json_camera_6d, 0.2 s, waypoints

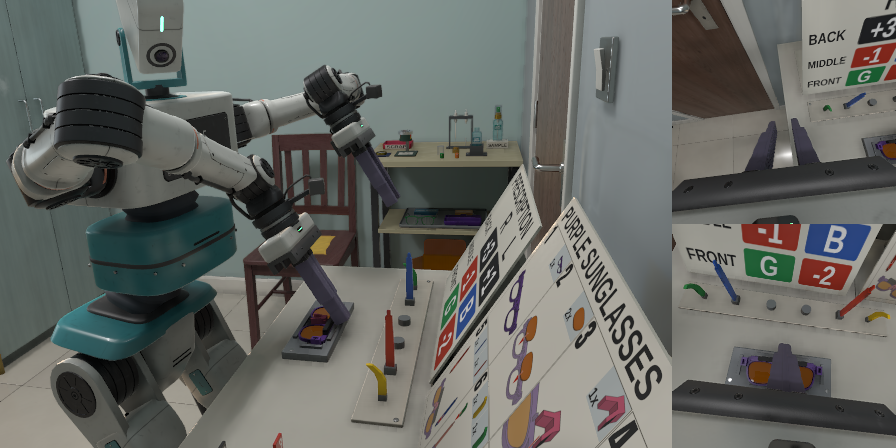R 6 146 903, 54 83 12, -25 30 -92, 0. L 111 -55 1131, 53 84 13, -24 29 -92, 27. Base. Camera 438, -6 -95 -29
{"right": {"position": [0.006, 0.146, 0.903], "rotation": [0.802, -0.468, -0.371, -0.252, 0.298, -0.921], "gripper": 0.000}, "left": {"position": [0.111, -0.055, 1.131], "rotation": [0.813, -0.458, -0.360, -0.245, 0.292, -0.924], "gripper": 0.027}, "base": [0.000, 0.000, 0.000]}

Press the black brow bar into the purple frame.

{"right": {"position": [-0.003, 0.163, 0.910], "rotation": [0.824, -0.437, -0.361, -0.248, 0.296, -0.923], "gripper": 0.000}, "left": {"position": [0.111, -0.055, 1.130], "rotation": [0.808, -0.463, -0.363, -0.245, 0.296, -0.923], "gripper": 0.027}, "base": [-0.001, 0.000, 0.000]}
